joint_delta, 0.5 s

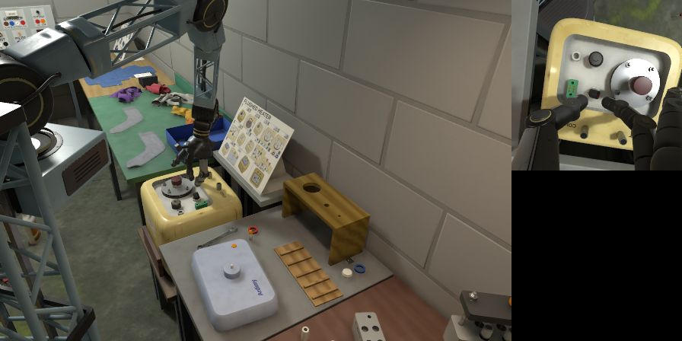R joints 27 72 23 90 -32 36 -39, 688 -137 96, -17 16 -97, 65 76 1, 23, tips 0 -28 175, 30 120 161, 0 19 176, -30 122 159. Torso joints 823. Camera -456 -644 878, 83 19 -52, 23 -97 0

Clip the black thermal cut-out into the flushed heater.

R485535544449375626237506t500500501i500505495m500507502r500503497
